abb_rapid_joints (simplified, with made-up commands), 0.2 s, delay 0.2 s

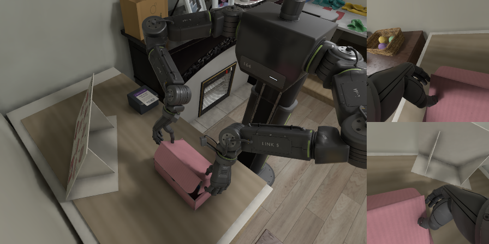R joints 87 36 -107 108 58 -73 135, 515 -104 150, -1 40 -92, 64 -70 -31, 35, tips 12 16 104, 18 64 105, 3 63 105, -10 63 102, -23 65 92. L joints 94 36 -116 108 61 -67 135, 517 115 151, -2 -40 -91, -65 -69 32, 35, tips 12 -16 104, 18 -64 105, 3 -63 105, -11 -63 102, -23 -65 92. Torso joints 773. Base. Camera 828 316 824, -47 -49 -73, -74 68 2
T_ROB_R: MoveAbsJ [87.2,36.3,-107.4,107.7,57.6,-73.4,135.1], v10, fine, tool0;
T_ROB_R: g_MoveTo 34.6;
T_ROB_R: Set_thumb [12.2,15.9,104.4];
T_ROB_R: Set_index [18.1,63.7,105.0];
T_ROB_R: Set_middle [3.3,62.5,105.1];
T_ROB_R: Set_ring [-10.4,62.8,102.4];
T_ROB_R: Set_little [-23.2,64.7,91.8];
T_ROB_L: MoveAbsJ [94.2,36.4,-116.1,107.9,60.8,-66.6,135.5], v10, fine, tool0;
T_ROB_L: g_MoveTo 35.1;
T_ROB_L: Set_thumb [12.2,-15.8,104.4];
T_ROB_L: Set_index [17.7,-63.7,105.2];
T_ROB_L: Set_middle [3.5,-63.1,104.8];
T_ROB_L: Set_ring [-10.7,-62.9,102.4];
T_ROB_L: Set_little [-23.2,-64.9,92.0];
Set_torso [773.4];
Set_base [0.0,0.0,0.0];

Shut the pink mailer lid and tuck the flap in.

T_ROB_R: MoveAbsJ [91.8,35.6,-114.6,109.8,51.5,-68.6,133.8], v150, fine, tool0;
T_ROB_R: g_MoveTo 47.8;
T_ROB_R: Set_thumb [13.2,8.9,104.4];
T_ROB_R: Set_index [17.6,69.6,104.9];
T_ROB_R: Set_middle [3.3,69.3,105.1];
T_ROB_R: Set_ring [-10.4,69.5,102.4];
T_ROB_R: Set_little [-23.3,71.6,91.8];
T_ROB_L: MoveAbsJ [95.0,36.3,-118.3,110.0,52.6,-65.3,132.8], v50, fine, tool0;
T_ROB_L: g_MoveTo 47.9;
T_ROB_L: Set_thumb [12.6,-7.2,104.4];
T_ROB_L: Set_index [17.8,-69.6,104.9];
T_ROB_L: Set_middle [3.4,-69.5,104.8];
T_ROB_L: Set_ring [-10.7,-69.7,102.4];
T_ROB_L: Set_little [-23.3,-72.0,92.0];
Set_torso [772.3];
Set_base [0.0,0.1,0.0];
